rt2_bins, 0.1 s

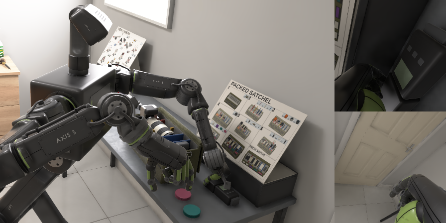R 421 -350 364, 17 3 -98, 97 17 17, 41, tips 15 8 124, 15 85 126, 6 44 74, -10 41 66, -22 39 59. L 510 248 24, -36 35 -87, -70 -71 1, 37, tips 15 -10 124, 15 -80 125, 6 -44 69, -10 -40 61, -21 -40 55. Base. Camera 509 -1010 814, -16 91 -38, 97 22 12

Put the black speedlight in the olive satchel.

0 128 128 128 128 128 128 144 128 128 128 128 128 128 128 128 128 128 128 128 128 128 128 128 128 131 127 128 128 195 128 128 128 128 128 128 128 128 128 128 128 127 128 129 127 128 128 128
